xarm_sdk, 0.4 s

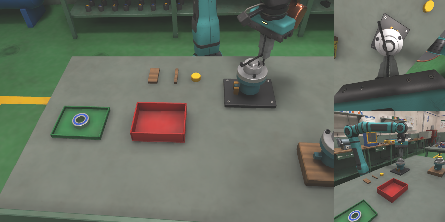R 457 176 145, -1 0 -100, -70 -71 0, 4. Camera 1178 55 662, -67 -16 -73, -16 98 -7
arm.set_servo_cartesian([457.1, 176.2, 145.3, 179.8, 0.6, -44.5])
arm.set_gripper_position(33)

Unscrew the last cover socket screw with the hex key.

arm.set_servo_cartesian([453.7, 175.5, 144.5, 180.2, 0.7, -101.5])
arm.set_gripper_position(3)
